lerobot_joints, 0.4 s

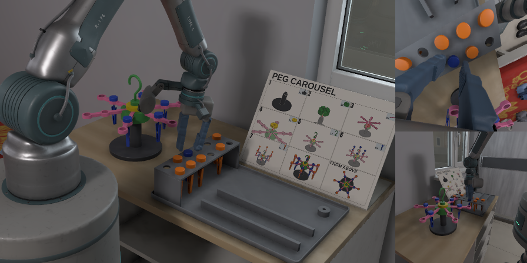R joints 15 38 114 9 35 -58, 486 -102 123, -9 12 -99, -57 81 15, 33. Torso joints 243. Base. Camera -744 -704 835, 82 37 -44, 43 -90 3
{"j1.pos": 15.4, "j2.pos": 38.4, "j3.pos": 113.7, "j4.pos": 9.2, "j5.pos": 35.1, "j6.pos": -58.3, "grip.pos": 36, "t1.pos": 242.9, "forward.pos": 0.0, "left.pos": 0.0, "turn_left.pos": 0.0}

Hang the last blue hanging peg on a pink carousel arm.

{"j1.pos": 15.5, "j2.pos": 40.3, "j3.pos": 113.6, "j4.pos": 9.2, "j5.pos": 32.9, "j6.pos": -58.5, "grip.pos": 36, "t1.pos": 242.9, "forward.pos": 0.1, "left.pos": 0.0, "turn_left.pos": 0.0}
